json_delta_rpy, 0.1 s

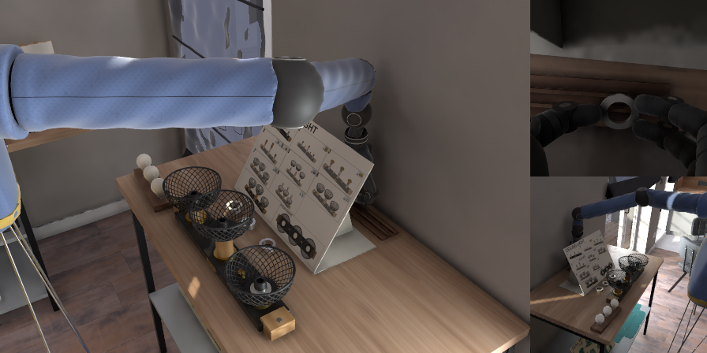R 968 -217 41, 7 0 -100, -1 100 0, 34, tips 0 -30 159, 15 26 160, -15 27 160. Base. Camera 179 -1085 877, 42 72 -55, 86 -51 -2

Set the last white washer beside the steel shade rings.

{"arm": {"position": {"x": -2.3, "y": -11.2, "z": 7.4}, "grip": 0.13}}
